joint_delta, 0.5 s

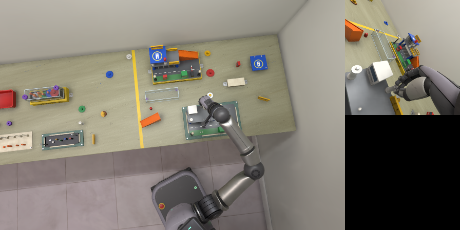R joints 152 67 41 85 -76 -65 9, 531 -369 136, 0 0 -100, 100 4 0, 3, tips 13 32 105, 20 47 105, 5 47 105, -8 34 56. Torso joints 550. Base. Camera 386 -119 1319, 15 -7 -99, -46 -89 0

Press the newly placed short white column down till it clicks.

R491513488511490521500501t500500500i500500500m500501500r500500501 B500500500
